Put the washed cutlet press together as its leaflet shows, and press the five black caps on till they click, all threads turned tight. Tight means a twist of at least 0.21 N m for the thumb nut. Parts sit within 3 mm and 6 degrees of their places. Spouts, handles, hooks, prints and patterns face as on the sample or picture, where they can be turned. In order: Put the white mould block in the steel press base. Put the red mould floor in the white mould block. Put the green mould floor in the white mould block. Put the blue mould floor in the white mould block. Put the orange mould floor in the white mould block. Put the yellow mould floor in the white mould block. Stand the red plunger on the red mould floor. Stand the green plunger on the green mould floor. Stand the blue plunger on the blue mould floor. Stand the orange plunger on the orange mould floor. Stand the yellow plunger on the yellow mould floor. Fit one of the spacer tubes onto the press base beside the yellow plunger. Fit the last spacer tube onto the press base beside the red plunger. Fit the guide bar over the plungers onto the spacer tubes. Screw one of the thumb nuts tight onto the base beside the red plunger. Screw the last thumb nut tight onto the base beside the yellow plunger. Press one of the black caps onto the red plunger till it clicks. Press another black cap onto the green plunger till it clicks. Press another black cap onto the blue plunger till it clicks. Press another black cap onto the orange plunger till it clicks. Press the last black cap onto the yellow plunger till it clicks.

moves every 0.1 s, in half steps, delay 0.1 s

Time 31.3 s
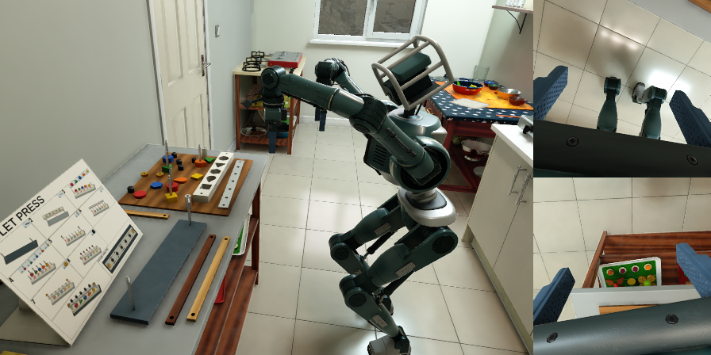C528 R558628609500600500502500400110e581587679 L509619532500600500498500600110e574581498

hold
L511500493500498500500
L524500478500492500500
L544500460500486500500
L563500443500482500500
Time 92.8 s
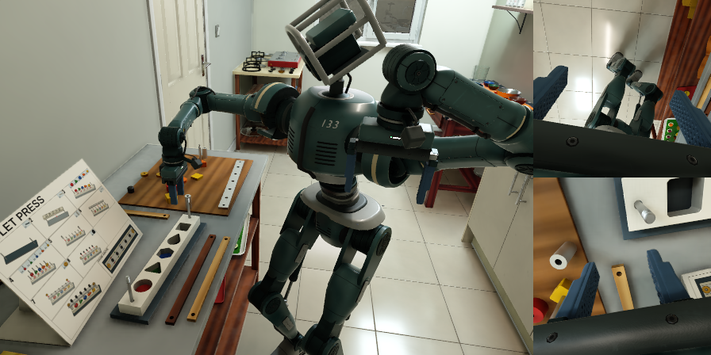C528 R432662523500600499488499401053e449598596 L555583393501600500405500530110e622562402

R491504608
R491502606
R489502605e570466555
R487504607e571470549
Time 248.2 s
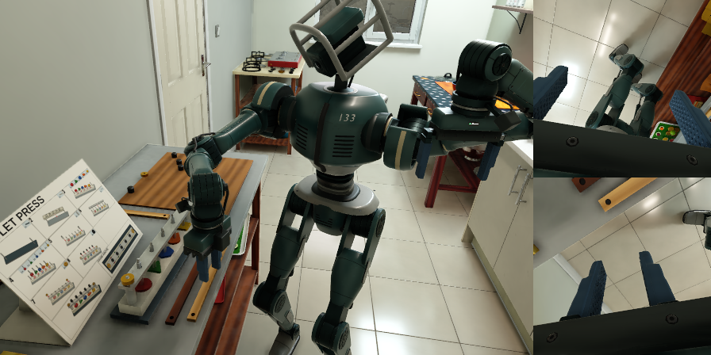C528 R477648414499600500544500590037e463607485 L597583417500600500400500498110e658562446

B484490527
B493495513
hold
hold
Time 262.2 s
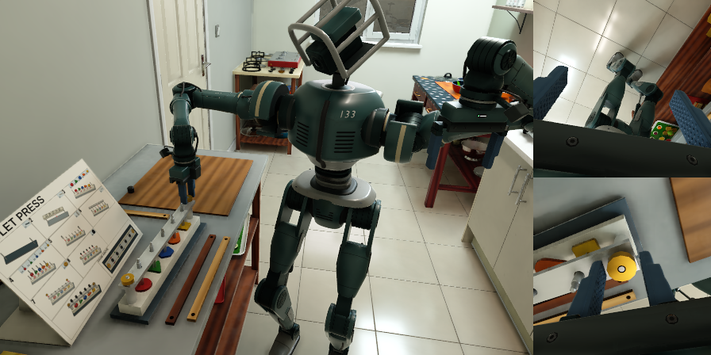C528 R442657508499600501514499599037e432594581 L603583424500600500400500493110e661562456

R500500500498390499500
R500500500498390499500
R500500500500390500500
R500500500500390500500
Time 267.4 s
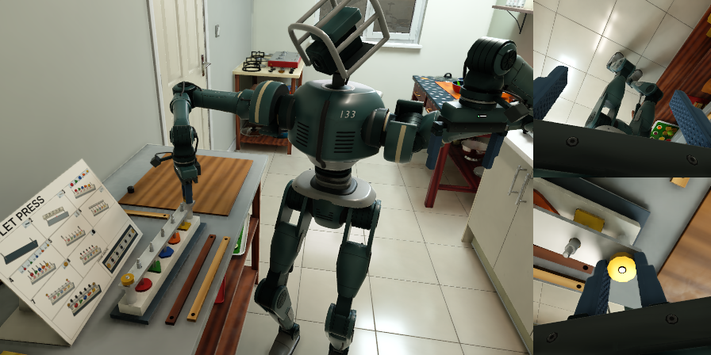C528 R442657508499600501477499597027e432594581 L603583424500600500400501493110e661562456

R502500501501610498500
R502500501501610498500
R502500501500610500500
R502500501500608500500
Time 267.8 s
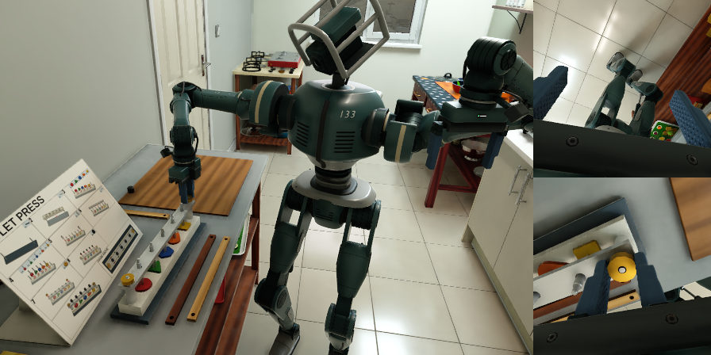C528 R442657508499600501556500583027e432594581 L603583424500600500400501493110e661562456

R502500501501602498510
R502500501501566498500
R500500500500518500500
R498500499500460500500
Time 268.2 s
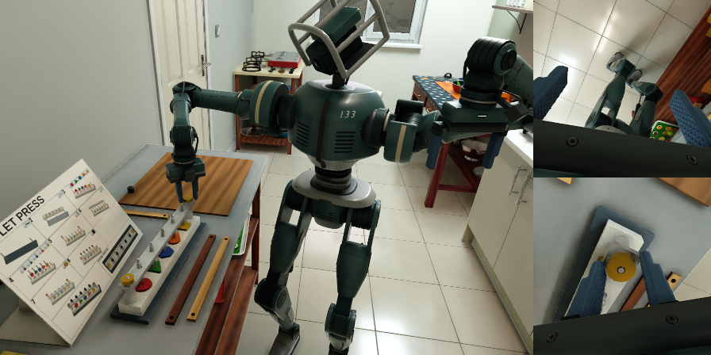C528 R442657508499600501588500548037e432594581 L603583424500600500400500493110e661562456

R498500499500414500500
R500500500500394500500
R500500500500390500500
R500500500500390500500
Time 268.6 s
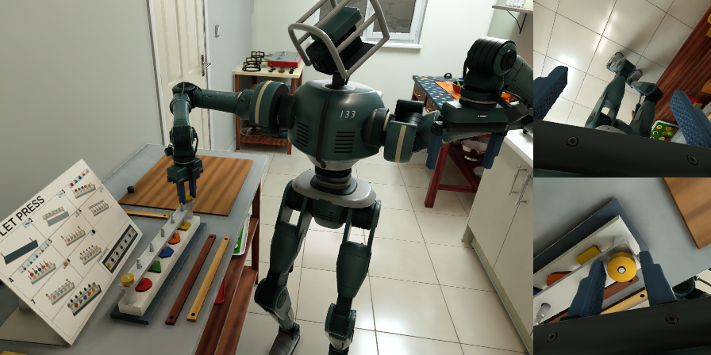C528 R442657508499600501535499594037e432594581 L603583424500600500400500493110e661562456

R500500500498390499500
R500500500498390499500
R500500500500390500500
R500500500500390500500
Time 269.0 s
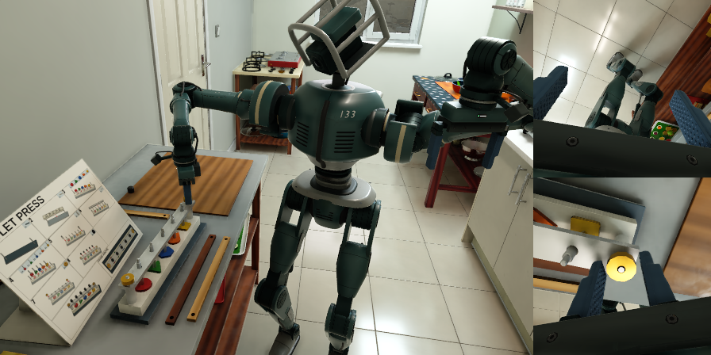C528 R442657508499600501454499589037e432594581 L603583424500600500400500493110e661562456

R500500500500390500500
R500500500498390499500
R500500500498390499500
R500500500500392500500
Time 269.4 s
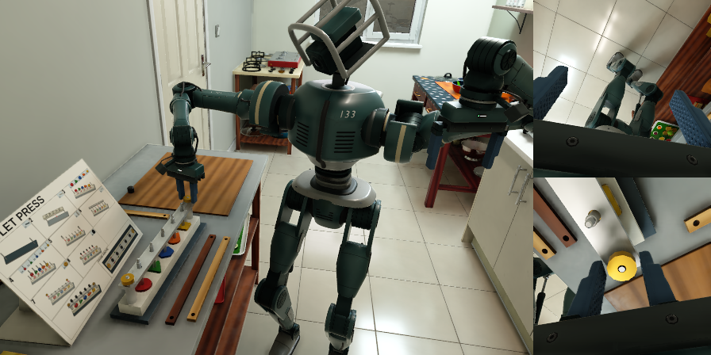C528 R442657508499600501404499527037e432594581 L603583424500600500400500493110e661562456

R500500500500392500500
R500500500500390500500
R500500500498390499500
R500500500498390499500
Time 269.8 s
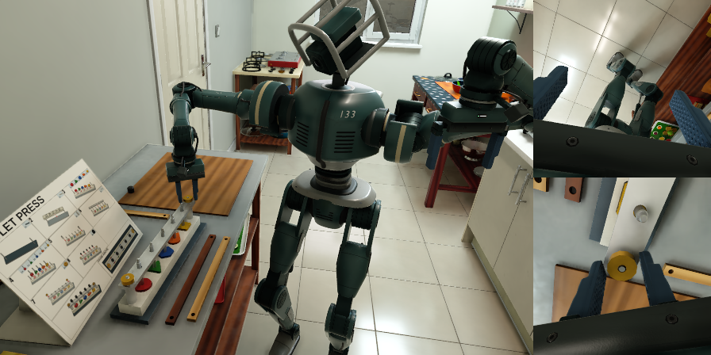C528 R442657508499600501415500448037e432594581 L603583424500600500400500493110e661562456

R500500500500390500500
R500500500500390500500
R500500500500390500500
R500500500500392500500
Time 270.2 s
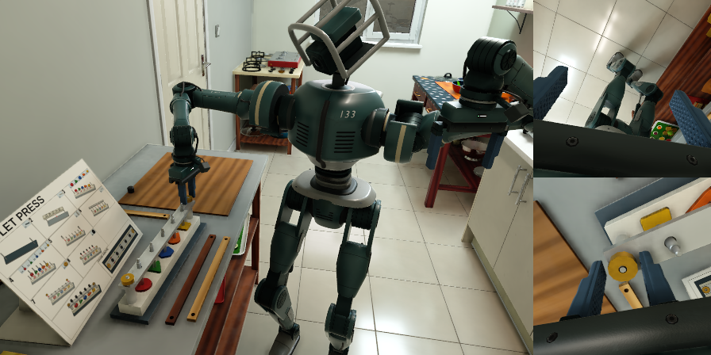C528 R442657508499600501480501402037e432594581 L603583424500600500400501493110e661562456

R500500500500392500500
R500500500500390500500
R500500500500390500500
R500500500500390500500
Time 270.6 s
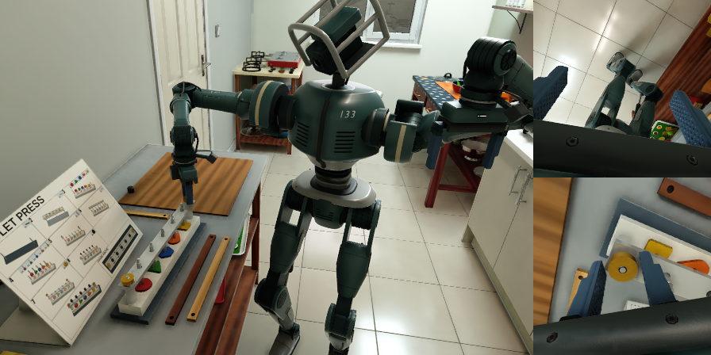C528 R442657508499600501558502419037e432594581 L603583424500600500400500493110e661562456

R500500500500390500500
R500500500500390500500
R500500500500398500487
R500500500500436500500
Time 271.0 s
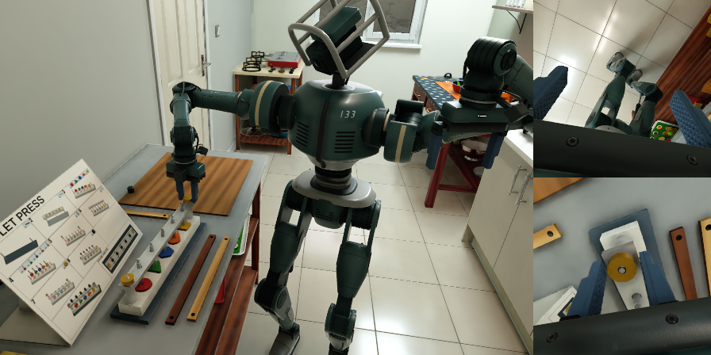C528 R442657508499600501599502486035e432594581 L603583424500600500400500493110e661562456

R500500500500476500500
hold
hold
R500500500500500500495
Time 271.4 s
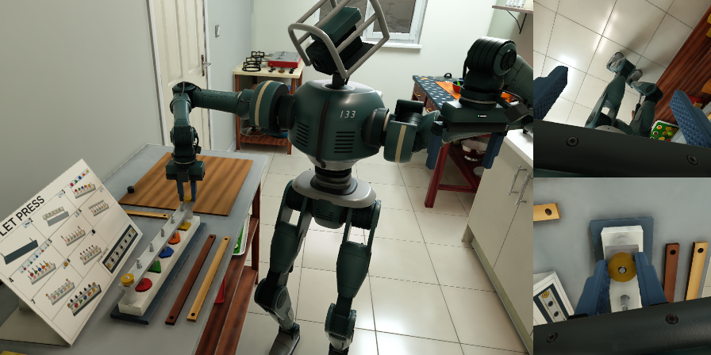C528 R442657508498600501600502496028e432594581 L603583424500600500400500493110e661562456

hold
hold
R500500500500546500500
R500500500500592500500
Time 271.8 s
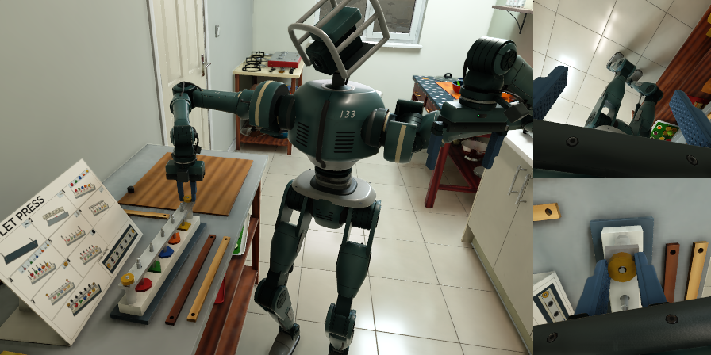C528 R442657508498600501599502483027e432594581 L603583424500600500400500493110e661562456

R500500500500608500500
R500500500500604500500
R500500500500580500500
R500500500500552500500
